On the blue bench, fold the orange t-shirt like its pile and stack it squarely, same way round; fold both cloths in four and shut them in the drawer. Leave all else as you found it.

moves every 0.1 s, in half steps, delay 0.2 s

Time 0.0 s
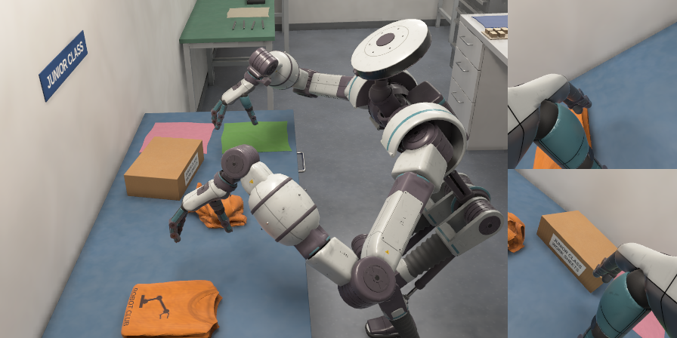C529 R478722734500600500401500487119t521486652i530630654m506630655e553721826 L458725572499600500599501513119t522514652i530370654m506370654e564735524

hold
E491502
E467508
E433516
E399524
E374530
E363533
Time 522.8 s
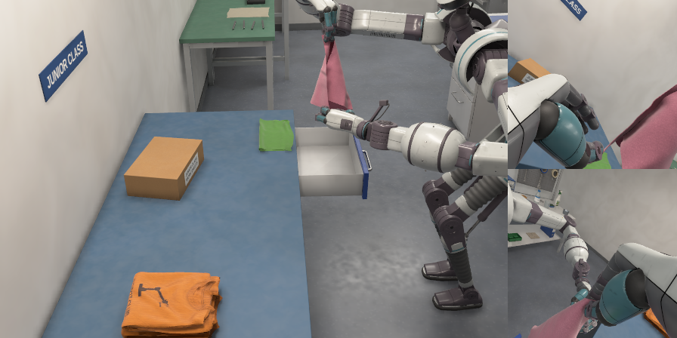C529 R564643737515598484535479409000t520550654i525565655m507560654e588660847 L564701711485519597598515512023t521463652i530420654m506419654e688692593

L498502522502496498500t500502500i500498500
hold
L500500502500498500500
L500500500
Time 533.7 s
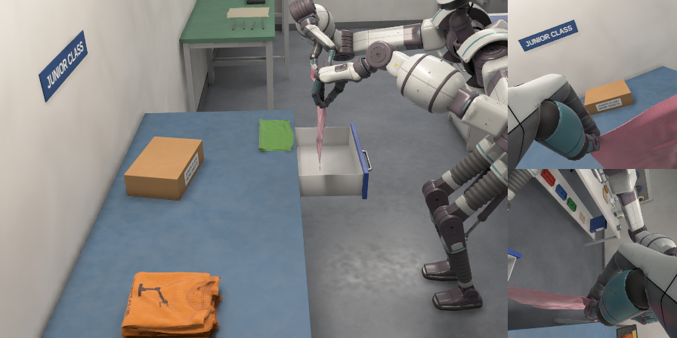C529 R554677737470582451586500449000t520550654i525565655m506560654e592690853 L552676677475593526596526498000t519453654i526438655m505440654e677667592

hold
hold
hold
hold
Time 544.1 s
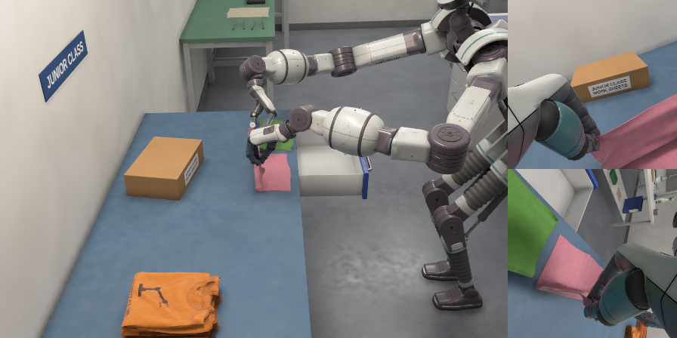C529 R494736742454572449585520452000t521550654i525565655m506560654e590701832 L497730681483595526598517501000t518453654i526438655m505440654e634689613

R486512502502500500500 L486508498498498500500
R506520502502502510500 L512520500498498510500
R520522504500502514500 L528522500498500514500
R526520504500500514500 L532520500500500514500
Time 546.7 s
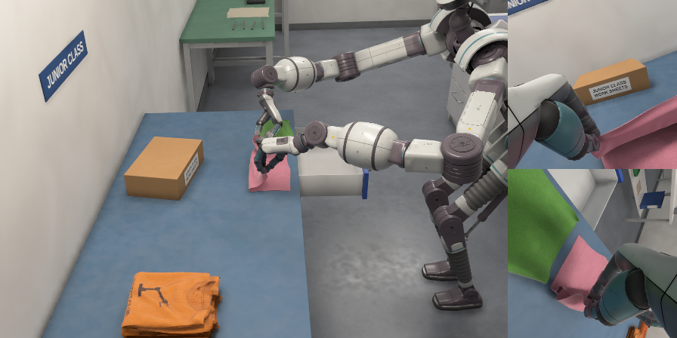C529 R499745742442564449581535452000t520550654i525565655m506560654e596711844 L503738681464590525593537502000t518453654i526438654m505440654e645695607

R524498504498500510500 L522502502500502512500
R524500504498500510500 L524502502500502512500
R524502504500500508500 L522504502500500510500e526504490
R522502502500500506500 L520506500500500508500
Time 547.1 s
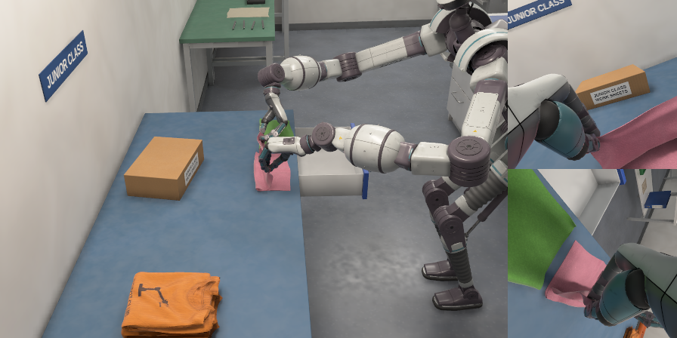C529 R503743743438560449578539452000t520550654i525566655m506560654e599714850 L507738682458587525590543502000t518453654i526438654m505440654e650697605

R516502502500500506500 L516504500500500508500
R512504502 L512504500
hold
L502500500
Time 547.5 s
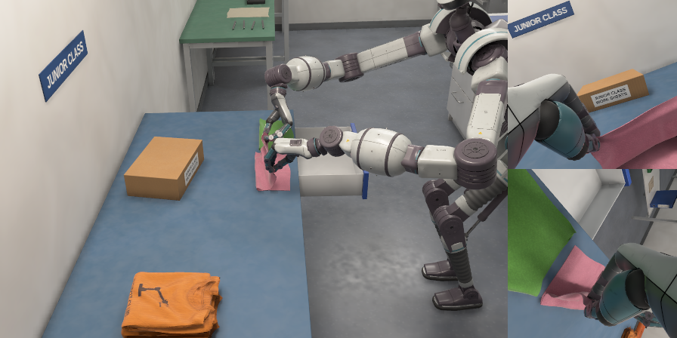C529 R507743743435557449576543452000t520550654i525566655m506560654e602716854 L510738682452584525587549502000t518453654i526438654m505440654e655698604

hold
R502500500
hold
R498500500 L496498500
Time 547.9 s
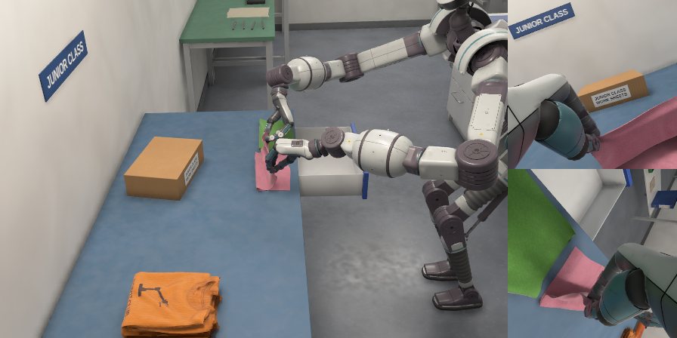C529 R508743743435557449576544452000t520550654i525566655m506560654e602716854 L511739682452584525587550502000t518453654i526438654m505440654e655699604

R490498502500500498500 L490496500500500496500
R484496502500500496500 L482496500500500492500
R480494502500502494500 L476494498500500490500
R480496502500502494500 L476496498500500492500
R482494502500500494500 L480496498500500492500
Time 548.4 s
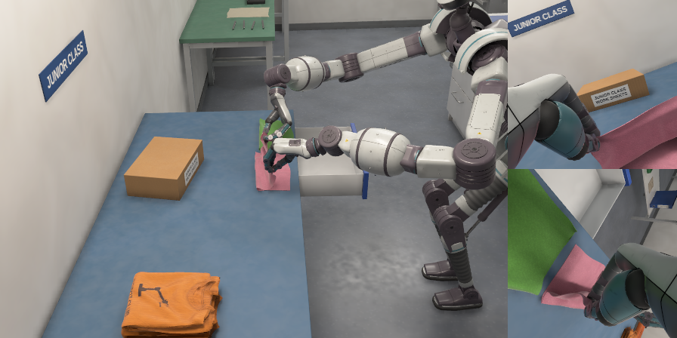C529 R505743743437558449577542452000t520550654i525566655m506560654e600715852 L508738682455586525589546502000t518453654i526438654m505440654e651697605

R486496500 L486496500500500494500
R490496500500500498500 L490494500498500496500
hold
R500498502
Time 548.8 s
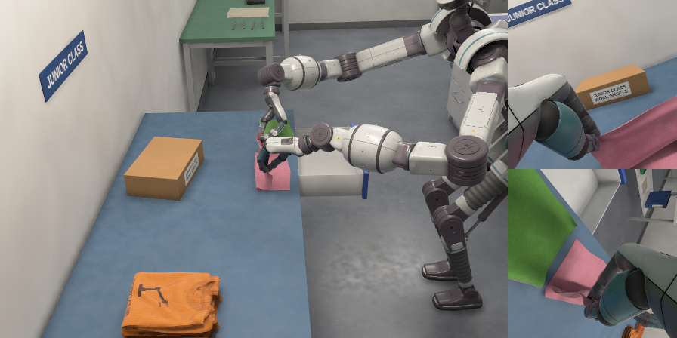C529 R502742743439560449579539452000t520550654i525565655m506560654e599713849 L504738682459588526591542502000t518453654i526438654m505440654e648696606

hold
hold
hold
R498492502500500498500 L496492498500500498500
R496484502502500496500 L492482498500500494500
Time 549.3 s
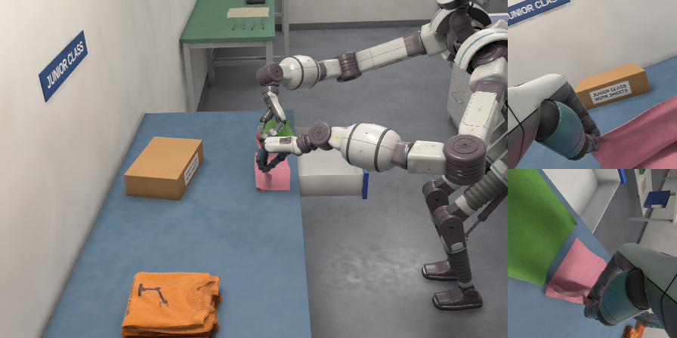C529 R501742743439560449579538452000t520550654i525566655m506560654e598713848 L504738682460588525591541502000t518453654i526438654m505440654e647696607

R490474500502502492500 L484472498500500490500
R486470500500502490500 L480468496500500488500
R482466500500500488500e480464478 L474466496500500486500e466470510
R478470502502500486500 L470468496500500484500
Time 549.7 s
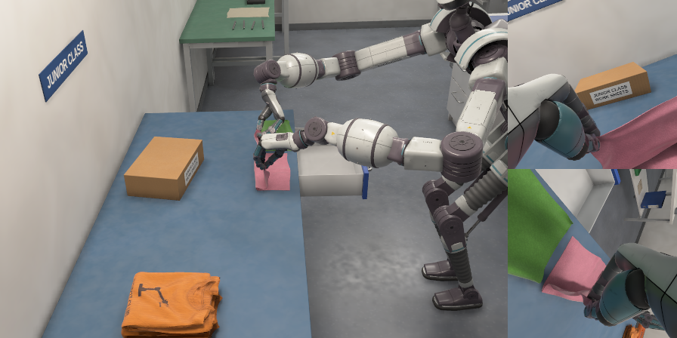C529 R499738743442564449580534451000t520550654i525565655m506560654e596709845 L501733682466590525594535502000t518453654i526438654m505440654e643693608

R472474500502500486500 L464472498500500482500
R468484500500500484500 L462482498500500480500
R464494500500502486500 L460494496500500480500
R462502500502502488500 L458504498500500482500
